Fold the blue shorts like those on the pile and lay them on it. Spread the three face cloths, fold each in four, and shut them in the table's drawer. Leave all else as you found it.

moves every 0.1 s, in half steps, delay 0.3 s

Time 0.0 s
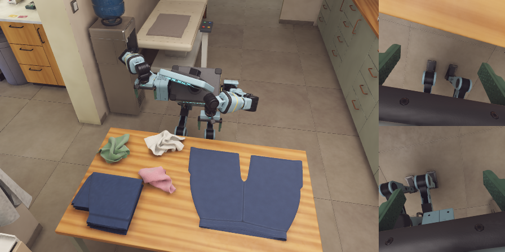C544 R431779604500600500401500513110e395743670 L532794545499600500401499512110e594768579

hold
R500498500 L500496500
R499490502e493496496 L499488502e497500496
R501478503e489488494 L501478503e496498495
R501470503e491478495 L501470503e494486499
R501462503e495468497 L499464502e492476503
R499454502e496460498 L499454502e491468504
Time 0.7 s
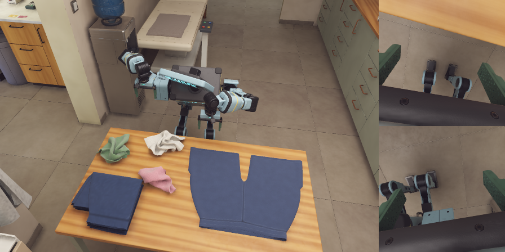C544 R431777605500600500401500513110e395743669 L532792545499600500401499512110e594768579

R500448500498500499500e498456499 L500446500e489462508
R500450500e500456500 L500450500498500499500e493458510
R500458500e501456503 L499458502e494458511
R500460500e501456503 L500460500e497458510
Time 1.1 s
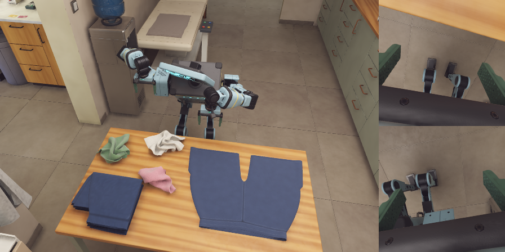C544 R431768605500600500401500513110e393736669 L532782546499600500401499512110e592763579

R500460500e501454503 L501460498e497460510
R500458500e503454504 L500458500e497458510
R500458500e504456502 L500458500e494458511
R500462500e502458501 L500462500e495462509
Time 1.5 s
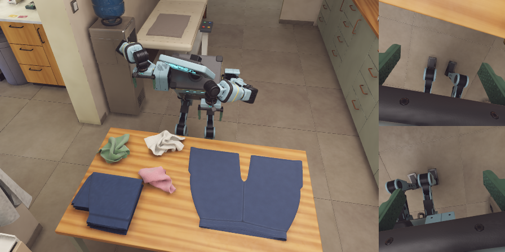C544 R431758605500600499401500513110e394726669 L532772546500600500401500512110e590753582

R500464500e501456503 L500462500e495462509
R500460500e503456504 L500460500e495460509
R500460500e504458502 L500462500e495462509
R501464498e502460501 L500464500e496464507
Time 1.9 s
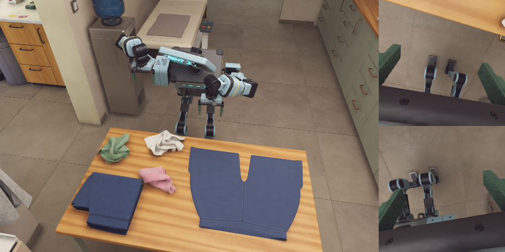C544 R431749605500600500401500513110e394716670 L532763546500600499401500512110e589744584

R501462498e502458501 L499462497e494462508
R501460498e504456502 L499460497e494460508
R498460499e504458502 L500460500e494460508
R498460499e503460499 L500462500e496460507
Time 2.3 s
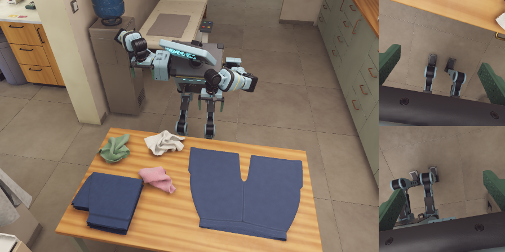C544 R431740605500600500401500513110e395707670 L532755546500600500401500512110e588735586

R500460500e503460499 L500460500e494460508
R501460498e504460500 L501460498e494460508
R501460498e503462499 L501460498e495462506
R500462500e503462499 L500462500e495462506
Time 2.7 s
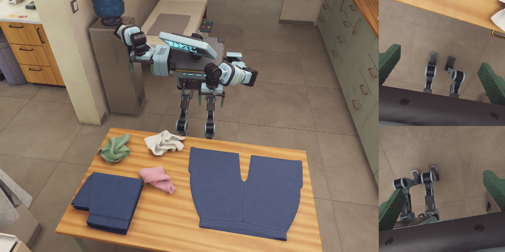C544 R431731605500600499401500513110e395698671 L532746546500600500401500512110e586726587

R498464499e503462499 L498464499502500501500e495462506
R498464499e501462498 L498464499e495462506
R501470498502500501500e499464497 L500470500e500466504
R501480498e499472497 L501480498e501474503
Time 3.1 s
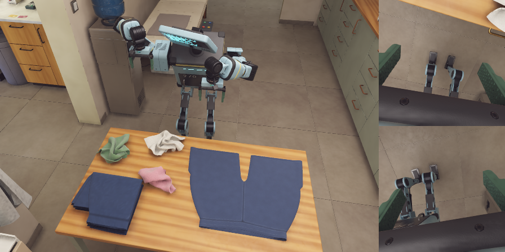C544 R431723605500600500401500513110e396689671 L532737546500600500401500512110e585717589

R501490498e498486499 L501490498
hold
L500500500
hold
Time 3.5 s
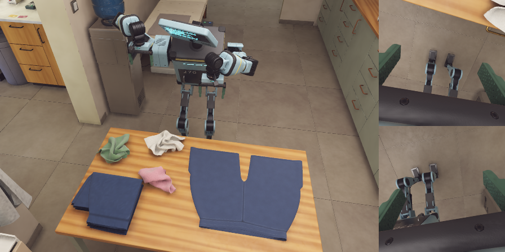C544 R431717604500600500401500513110e396681670 L532732545499600500401499512110e585710590

L500498500
R500498500
B501500501
B507502506
B516506513
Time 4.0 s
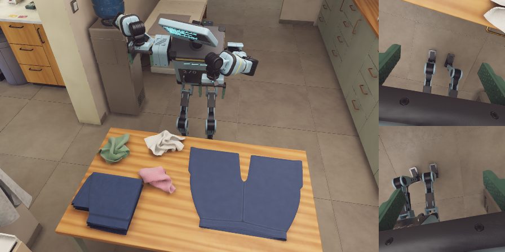C544 R431717604500600500401500513110e396681670 L532732545499600500401499512110e585710590

B526510521
B535513529
B543516536
B549518541
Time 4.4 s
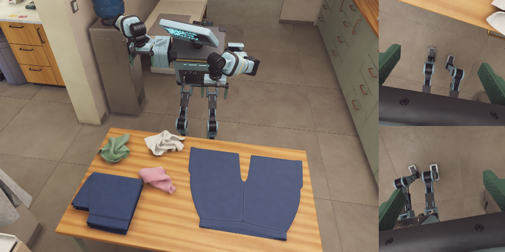C544 R434717598500600500401500510110e397681664 L536731542499600500400499509110e587710588

B554520545
B558522549
B560524551
B562525552
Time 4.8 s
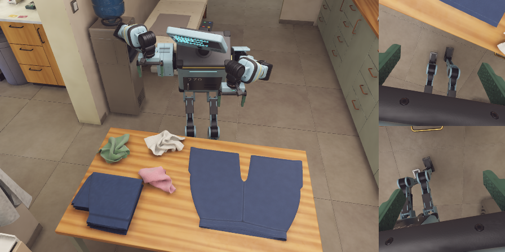C544 R451717568500600500400500499110e406681633 L559731524499600500400499498110e603710577

B562525552
B560524551
B557522549
B553520546
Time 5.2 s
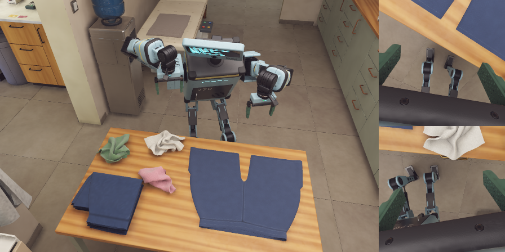C544 R480717531499600500401500483110e424681589 L594732504499600500402499482110e628710564

B548518540
B541515534
B534513528
B525509521
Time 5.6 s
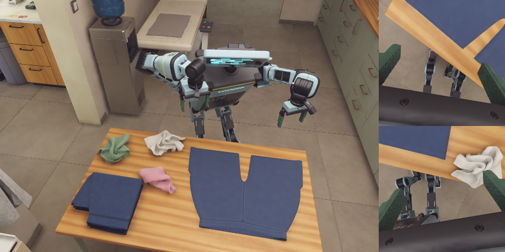C544 R512717502499600500405499469110e449681550 L628732492499600500405499468110e654710556

B515505513
B506502506
hold
hold
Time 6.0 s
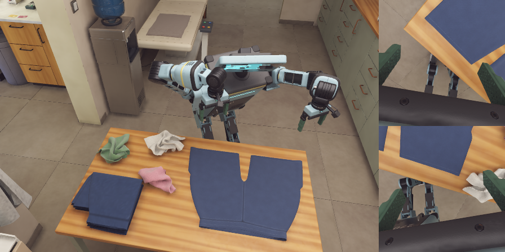C544 R530717488499600500408499462110e466681528 L646732487499600500408499461110e670710553

hold
hold
hold
B507499500
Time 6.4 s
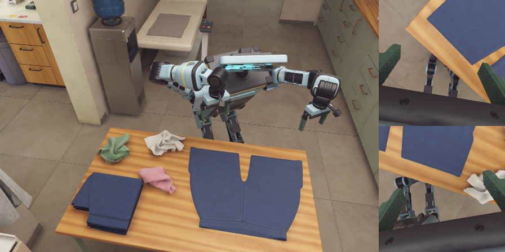C544 R531717488500600500408500461110e468681526 L648731487499600500408499460110e671710553

B521497500
B537495500
B548494500
B553493500
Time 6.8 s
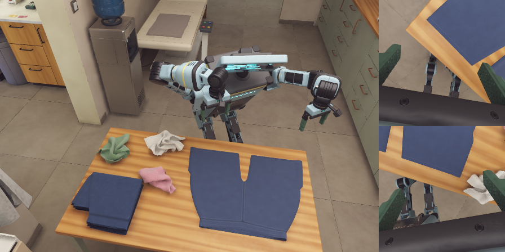C544 R532716487500600500408499461110e468681525 L648731486499600499408499460110e671710552

B553493500
B547494500
B536496500
B521498500
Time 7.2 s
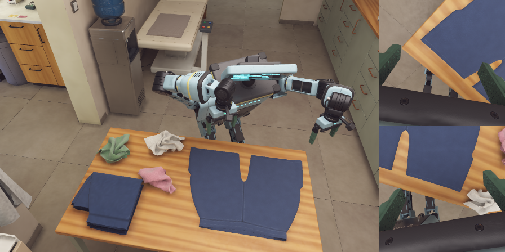C544 R538717465499600500408500461110e473681507 L655732464499600500408499460110e677710533

hold
hold
hold
hold
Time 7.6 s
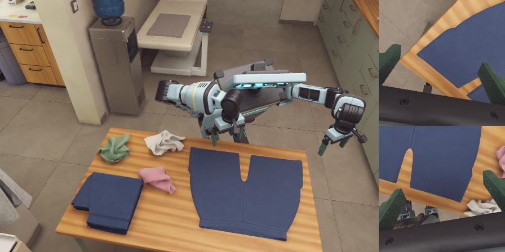C544 R542717450499600501408500461110e478681491 L659732450499600500408499460110e681710517

hold
hold
hold
hold
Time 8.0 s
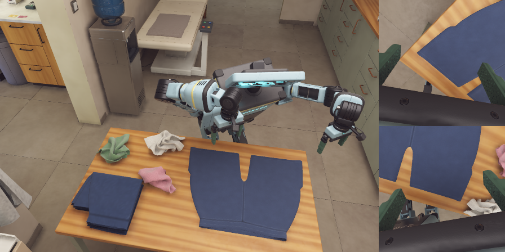C544 R542717453500600500408500461110e478681491 L658731452499600500408499460110e681710518

hold
R499500497501502498500
R497500496501504494500
R496500495500508491500
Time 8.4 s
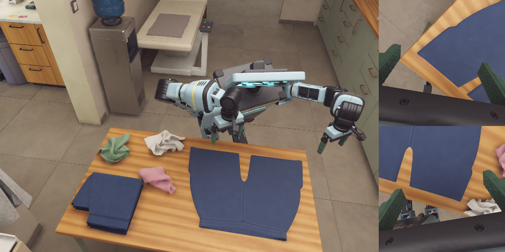C544 R542717452500600500408500461110e478681491 L658732452499600500408499460110e681710518

R494500495501510489500
R495498493501512485500
R494498490501514480500
R490498488503516477500e469522507
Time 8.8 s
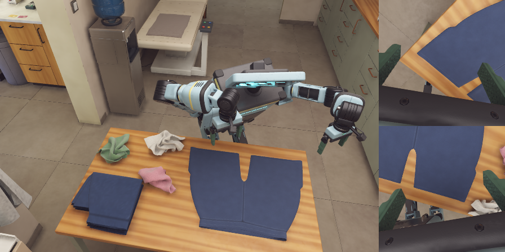C544 R541717452503600500407503464110e476682491 L658732452499600500408499460110e681710518

R489498486505520473500e469524509
R489496486506522471500e465530507
R489496483507522470500e463536506
R488494480508524466500
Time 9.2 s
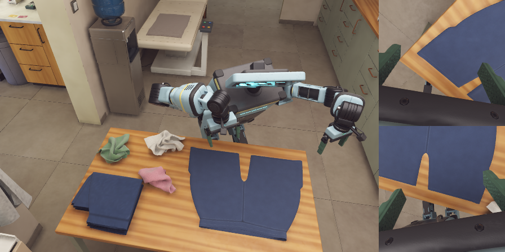C544 R539716449520598501405520476110e470687492 L658732452499600500408499460110e681710518

R489494478512526463500
R488492476514528460500
R487494473515528458500e461558507
R485492472517528455500e462562508
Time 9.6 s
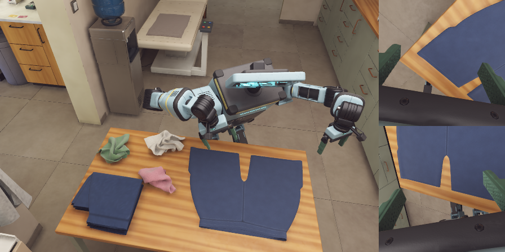C544 R537715445544590501410544495110e462695493 L658732452499600500408499460110e681710518

R486490470519528454500e464570504
R485490468523528451500e469576500
R487490464527526448500e473580500
R486492461529524448500
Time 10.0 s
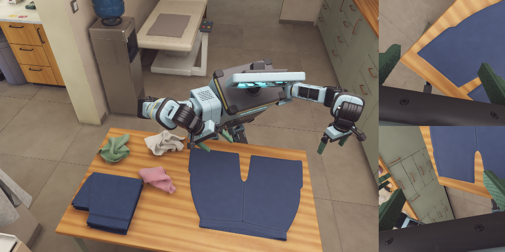C544 R534713439571571498431570520110e454708494 L658732452499600500408499460110e681710518

R484494458534524448500
R480502451541524447500
R477520443550522451500e503596486 Le500500500
R479550433560522461500e513594480
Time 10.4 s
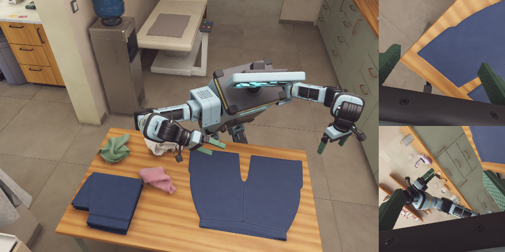C544 R531712431592539493468582547110e448725494 L658732452499600500408499460110e681710518

R487578426570520473500e523588473
R499600428574514484500e529574470
R515608436574510491500e536564465
R533612445574508496500e542560463
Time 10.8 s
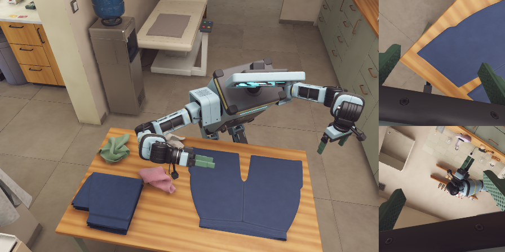C544 R527719418598511486505560580110e448746490 L658732452499600500408499460110e681710518

R551612450575506498500e551556459
R568612456575502503500e557546455
R582604468571500507500e561536452
R595600477569500511500e565530453
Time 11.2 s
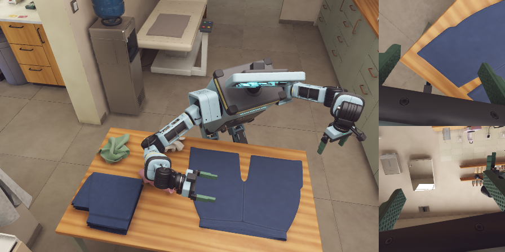C544 R532743404598513485514506599110e456762483 L658732452499600500408499460110e681710518

R604594486569500515500e570522453
R607586492564500520500e574512453
R612580501559502526500e578508453
R611570508554502530500e579498455
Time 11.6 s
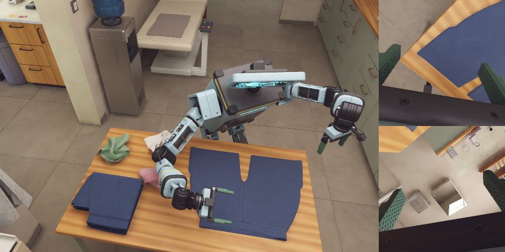C544 R551766398597524496515455588110e470771472 L658732452499600500408499460110e681710517

R609564511550504535500e579486455
R601554514543506538500
R593548516538508540500
R585540515531512541500
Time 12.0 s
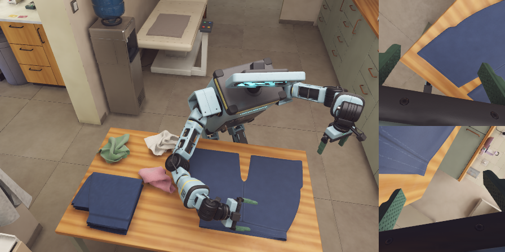C544 R575783399590542510528426561110e487772462 L658732452499600500408499460110e681710518

R574536514525514542500
R564528511518518543500e571458476
R555522506512520542500e564452481
R548520502507522542500
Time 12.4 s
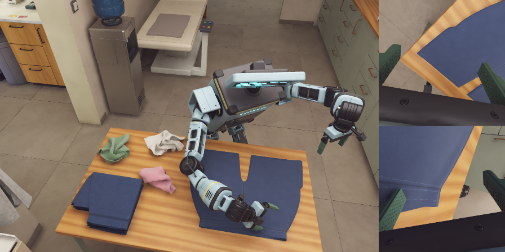C544 R595793402575564518555425537110e505767454 L658732452499600500408499460110e681710518

R539514498504522540500
R530506495499524538500
R521498490492524537500e552456500
R511492488489524535500e550452499
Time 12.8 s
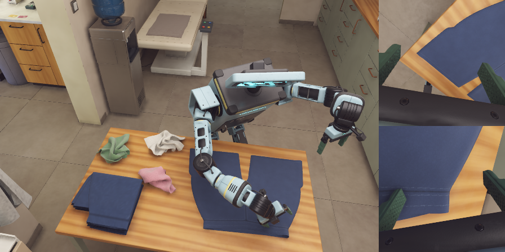C544 R605797403556582515579443523110e521758450 L658732452499600500408499460110e681710517

R504486484488524532500e546456503
R498484481487522529500e542462506
R496480482484520526500e536466505
R495478484484520523500e528468508
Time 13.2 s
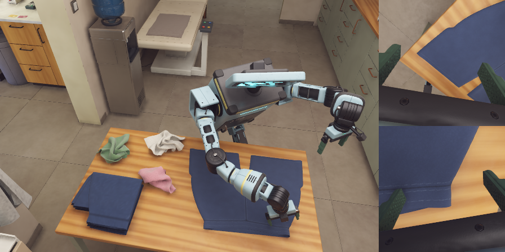C544 R610797401532595503594468509110e533748449 L658731452499600500408499460110e681710518

R493474483485518521500
R492476485486516518500
R494478486486514513500
R495482488489510512500
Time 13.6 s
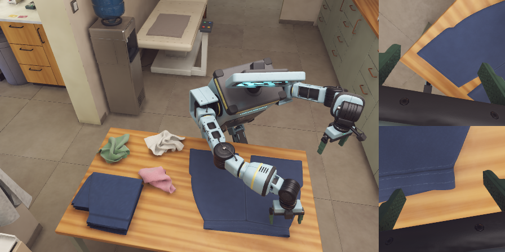C544 R609792396510599486599489494110e541740450 L658731452499600500408499460110e681710518

R496484491491508509500
R497488496493506505500
R497494496496504503500
hold
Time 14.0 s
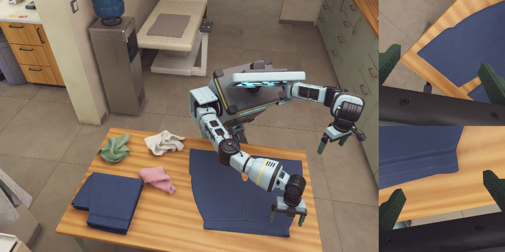C544 R608787393498597477599499485110e547736452 L658732452499600500408499460110e681710518

hold
hold
hold
hold
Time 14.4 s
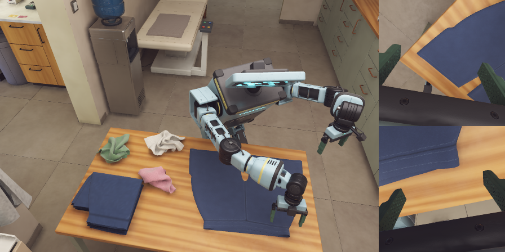C544 R607786393495597474598500482110e548735452 L658732452499600500408499460110e681710518

hold
L500502500500496500500
L502506501500492500500
L502508501498488499500
L502510501499484497500
L502512501499480497500
L504514502498478499500
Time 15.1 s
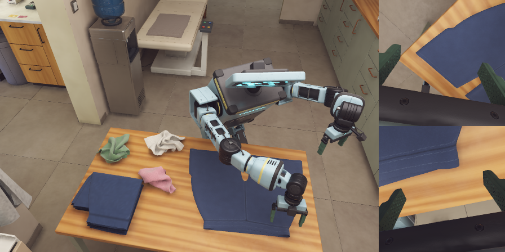C544 R607786393495597475598500482110e548735452 L658732452499600500410499456110e682710518

L504516502498474499500
L504520502497470496500
L503522504497466496500
L503524506496464498500
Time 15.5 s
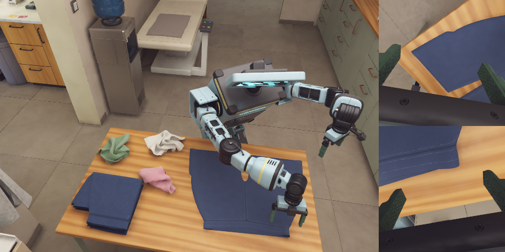C544 R607786393495597475598500482110e548735452 L659735453501600499418500443110e684711518

L503526506496460498500e518506514
L503528506496458498500e516504513
L503530508496458500500e519510512
L501534512496456500500e520514513
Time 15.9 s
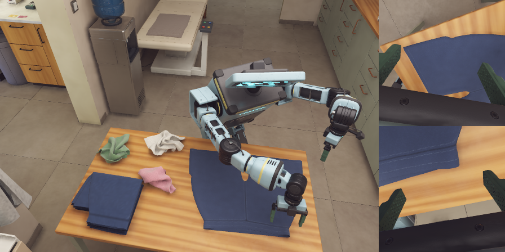C544 R607786393496597475598500482110e548735452 L659740454504600497436500423110e687713520

L503534513496454500500e519512512
L502536514496450500500e517508511
L501538516497450501500
L500538518496450503500
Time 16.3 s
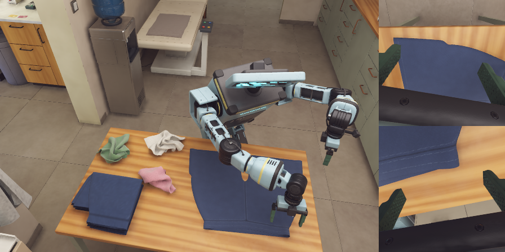C544 R607786393495597475598500482110e548735452 L660747456506600496465498406110e691715522

L499542520495450502500
L498542521495448502500
L497540523496448503500e517508515
L496540525498450504500
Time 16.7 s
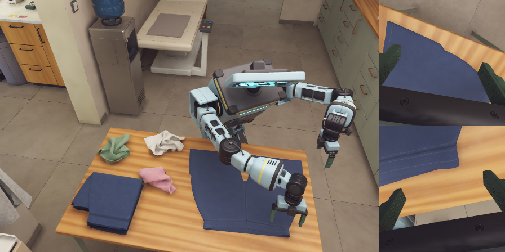C544 R607786393496597475598500482110e548735452 L660755459506600495498496400110e695718525

L495540527498450504500
L494540529498452504500
L494538529498452504500
L492536528498454504500e514506516
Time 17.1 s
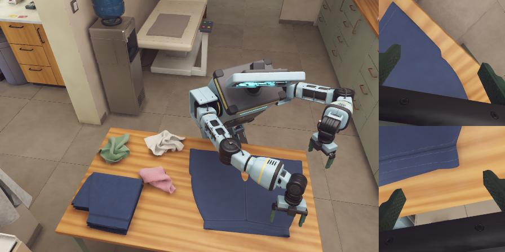C544 R607786393496597475598500482110e548735452 L659765465506600495541493409110e699721529

L493534530498456504500
L491532531500460504500
L492532529500462504500
L492528528500464504500
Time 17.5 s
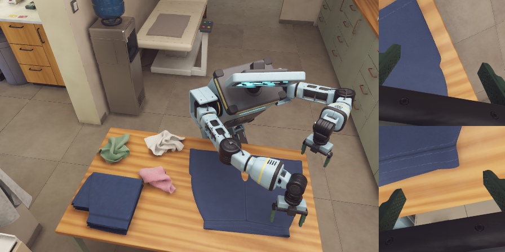C544 R607786393496597475598500482110e548735452 L658772471506600496567493426110e702724532

L492526528500466504500e509502514
L493524526503468504500e511504514
L494520524503472504500e508506511
L493518521501476503500
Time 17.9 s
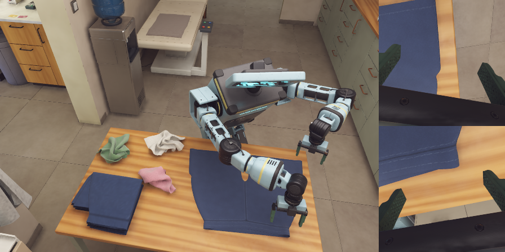C544 R607786393495597475598500482110e548735452 L656779477503600497586496449110e705727536

L493514519501480503500
L494512515501484503500
L496510512502486501500
L498508508500490500500
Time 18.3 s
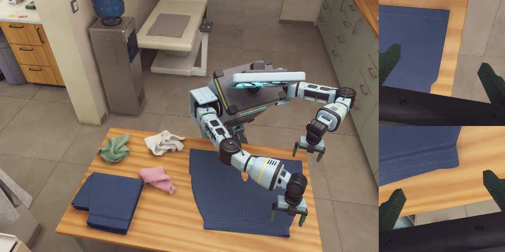C544 R607786393496597475598500482110e548735452 L654784483501600499596499471110e707727538

L497504505500494500500
hold
L500500500
hold
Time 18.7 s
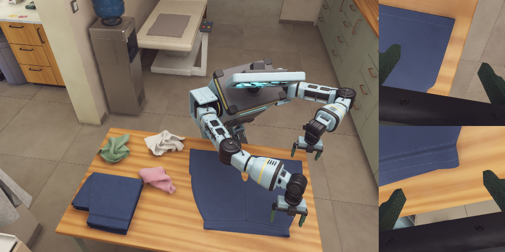C544 R607786393495597475598500482110e548735452 L653786486500600500598500480110e708729539

hold
R503506499500500500491 L501506503500500500491
R506514497500500500474 L500514504500500500474
R512524495 L499522506
R514528491500500500478 L499528506500500500473
R513532493 L500532504
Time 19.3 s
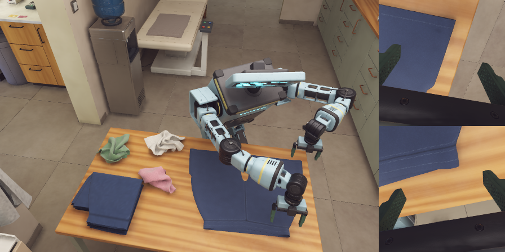C544 R607786393496597475598500482109e548735452 L653786486500600500598500481110e708729540

R510534494500500500480 L500534504500500500480
R506534497 L500534504
R504534497 L501536503
R501536498 L500538500e499510497
